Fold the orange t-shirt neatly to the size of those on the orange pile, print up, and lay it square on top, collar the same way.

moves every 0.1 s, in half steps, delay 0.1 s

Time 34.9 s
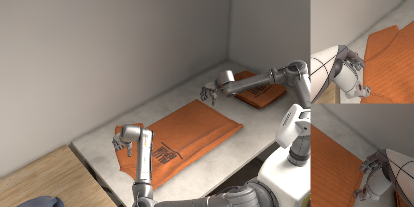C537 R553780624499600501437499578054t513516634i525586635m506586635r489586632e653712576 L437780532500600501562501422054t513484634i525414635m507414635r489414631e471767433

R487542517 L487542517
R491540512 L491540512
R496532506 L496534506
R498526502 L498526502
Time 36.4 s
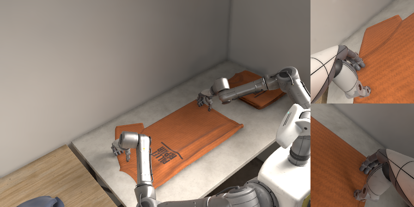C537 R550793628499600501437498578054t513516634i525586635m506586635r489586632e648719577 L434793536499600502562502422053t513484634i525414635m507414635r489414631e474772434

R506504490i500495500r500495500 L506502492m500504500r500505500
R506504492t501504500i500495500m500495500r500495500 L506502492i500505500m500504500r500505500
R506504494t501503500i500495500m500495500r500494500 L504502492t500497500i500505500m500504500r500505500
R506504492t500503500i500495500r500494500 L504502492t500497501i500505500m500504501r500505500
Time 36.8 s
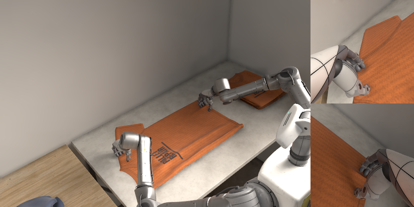C537 R551793627499600501437498578043t514521634i525580636m506580635r489580632e650719577 L435793534499600502562502422043t514479634i525420635m507419635r489420631e474772433

R506504492t500503500i500495500m500496500r500494500 L506502492i500505500m500504501r500505500
R506504492t500503501i500495500m500496501r500494500 L506502492t500497500i500505500m500505500r500505500
R506504492t500502501i500494500m500496501r500494500 L504504492t501496500i500505500m500506500r500505500
R506504492t500503501i500494500m500495500r500494500 L504504492t501496500i500506500m500506500r500505500
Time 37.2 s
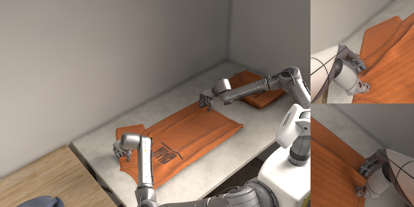C537 R552793626499600502437498578032t515526634i525574636m506575636r489572632e651718577 L436793533499600502562502422032t515474634i525426636m507424635r489427631e474773432

R504504492t501504500i500494500m500494500r500494500 L504502494i500506500m500505500r500505500
R504506492t501504500i500494500m500494500r500494500 L504502494t500497501i500506500m500506500r500505500
R504506494t501504500i500494500m500495500r500494500 L504502494t500497501i500506500m500506500r500505500
R506504494i500494500m500494500r500494500 L504502494t501496500i500506500m500506500r500505500
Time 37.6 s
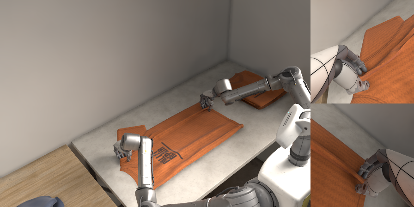C537 R553793625499600501437498578020t515531634i525567636m506568636r489565632e652718577 L437793532499600502562502422021t515469634i525432636m507431636r489433631e474773431

R506504494t501504501i500494500m500494500r500494500 L504504494t501495500i500506500m500506500r500505500
R504506494t501504501i500493500m500495500r500494499 L504504494t501495500i500506500m500506500r500505500
R504506494t501505500i500493500m500494500r500494499 Lt501495500i500506500m500506500r500505500
Rt501506500i500493500m500494500r500494500 L502504496t501495500i500507500m500506500r500506500
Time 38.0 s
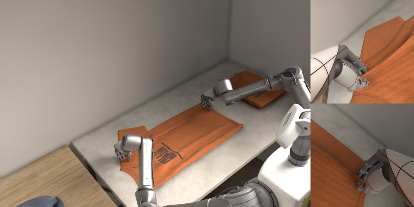C537 R553793624499600502437498578009t516536635i525560636m506561636r489557631e653718577 L437793531499600502562502422008t516464635i525440636m507439636r489439632e474774430

Rt501506500i500492499m500494500 Lt501495500i500507499m500506499r500506500
R502506498t501506500m500494500r500497500 L502504498t501494500i499507498m499506499r500506500
Rt501504499i499496499m500496499 Lt501493499m499507499r500505500
Rt502520494i497489496m499493497 Lt501489497i498507498m499505498
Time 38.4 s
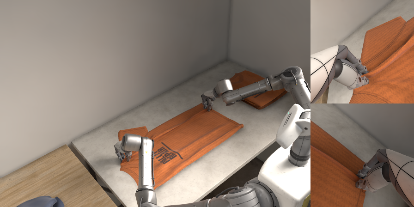C537 R554792624499600502437498578001t516538636i526555636m507556637r489552631e653718577 L438793531499600502562502422002t516462635i526444636m507443636r489446632e474774430

Rt504535485i494481491m499489494 Lt503473489i496516493m499509495
Rt506545477i493475487m499486492 Lt505460480i493524489m499513493
Rt506544477 Lt506457477i492525488m499515492
Rt506544477 Lt506457477i490522489
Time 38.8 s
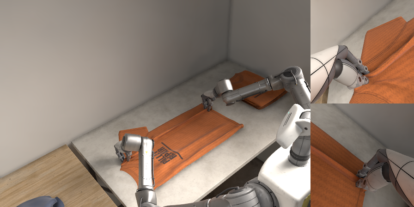C537 R554793624499600501437498578000t517541635i526554636m505555636r489552631e653718577 L438793531499600502562502422000t517461635i527447636m506443636r489448632e474774430

Rt506542477 Lt506457477i492524488
Rt506542477 Lt506457477
Rt506542477 Lt506457477
Rt506542477 Lt506457477i492525487
Rt506542477 Lt506457477
R502502498t506542477 L502500498t506457477
R502496496t506542477 L502494496t506457477
R504488494t506542477 L504486494t506457477
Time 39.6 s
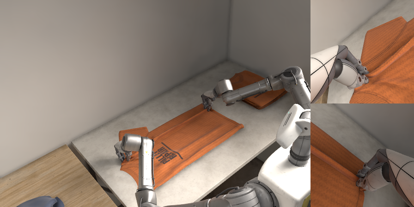C537 R554793624499600501437498578000t517541635i526555636m504553635r489552631e653718577 L438793531499600502562502422000t517460635i526446636m507444636r489449632e474774430

R508480490t506542477 L506478490t506457477
R515470485t506541477 L511470484t506457477
R519464481t506541477 L515464479t506457477
R521460477t506541477 L517460473t506457477
